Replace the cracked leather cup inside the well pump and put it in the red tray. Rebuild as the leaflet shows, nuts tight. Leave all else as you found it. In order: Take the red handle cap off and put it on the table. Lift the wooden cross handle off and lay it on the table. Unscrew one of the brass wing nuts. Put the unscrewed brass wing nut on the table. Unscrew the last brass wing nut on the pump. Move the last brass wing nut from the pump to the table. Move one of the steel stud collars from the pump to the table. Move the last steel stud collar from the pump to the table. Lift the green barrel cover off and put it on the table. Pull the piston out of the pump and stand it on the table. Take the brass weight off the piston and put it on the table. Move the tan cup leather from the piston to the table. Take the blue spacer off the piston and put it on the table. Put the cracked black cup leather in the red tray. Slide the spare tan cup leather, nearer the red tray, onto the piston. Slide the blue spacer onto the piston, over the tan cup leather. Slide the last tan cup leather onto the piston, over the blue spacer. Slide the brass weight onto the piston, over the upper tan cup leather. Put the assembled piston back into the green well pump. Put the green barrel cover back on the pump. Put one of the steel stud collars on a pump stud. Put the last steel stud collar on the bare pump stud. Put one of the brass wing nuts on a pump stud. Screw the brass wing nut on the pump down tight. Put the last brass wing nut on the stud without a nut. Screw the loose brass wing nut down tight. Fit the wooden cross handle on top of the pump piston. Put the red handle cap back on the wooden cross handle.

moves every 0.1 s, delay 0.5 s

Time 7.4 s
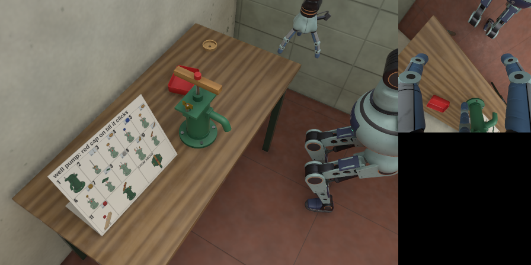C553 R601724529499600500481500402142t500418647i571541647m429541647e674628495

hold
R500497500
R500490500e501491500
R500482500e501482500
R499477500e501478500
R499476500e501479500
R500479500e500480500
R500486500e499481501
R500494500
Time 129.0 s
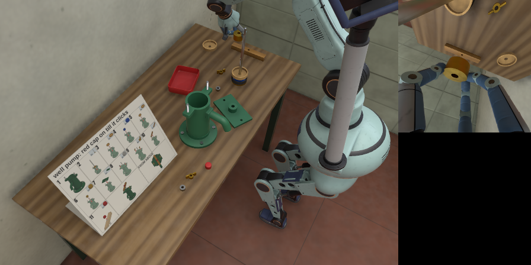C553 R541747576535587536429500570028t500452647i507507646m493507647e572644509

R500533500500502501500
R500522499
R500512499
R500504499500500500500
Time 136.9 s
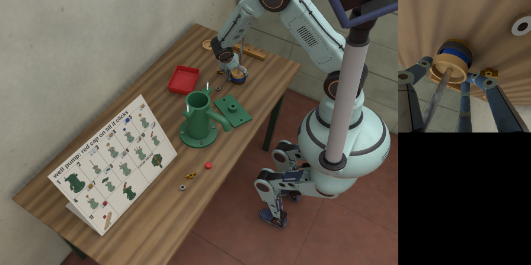C553 R539775553525586544415498552043t500428646i505506647m492506646e564647503

R499456501
R499456501
R500455500
R500456500t501513502i488491492
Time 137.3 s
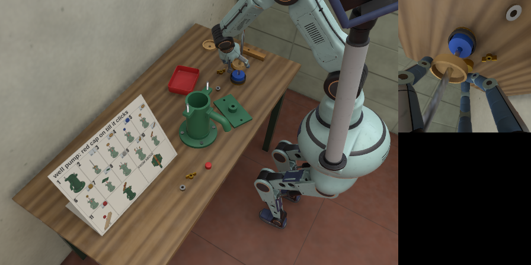C553 R539758552525586544415498552044t500428646i504506647m492506646e573637498

R500455501
R500457500
R499456500
R499462501
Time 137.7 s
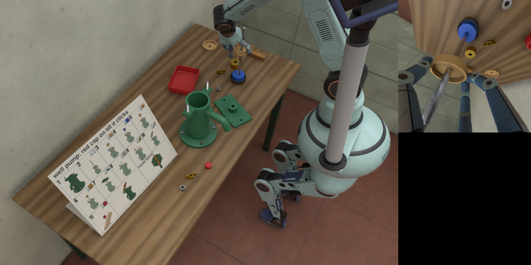C553 R539738552525587544415498552043t500428646i504506647m492506646e582629492

R500471500
R500482500
hold
R500499500t501512502i488492492
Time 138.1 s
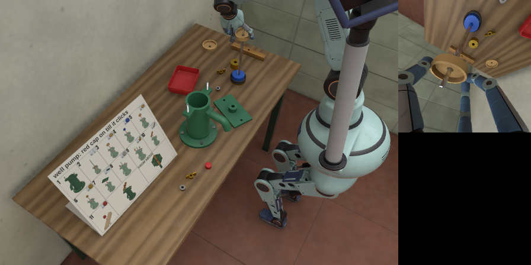C553 R539718552525587544415498552044t500428646i504506647m492507646e591624488

hold
Rt501512502
R506499502t501512502
R516497505500498500500t501512502
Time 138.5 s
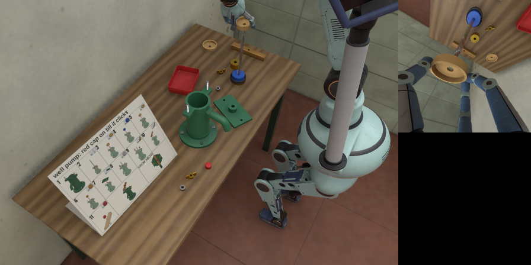C553 R539709552525587544415498552044t500428646i504506647m492507646e593622486

R529498508500496500500t501512502
R542501511500495500500t501512502i489492492
R546510512500495500500t502512502
R542524511500495500500t502512502
R536538509500495500500t502512502i489493493
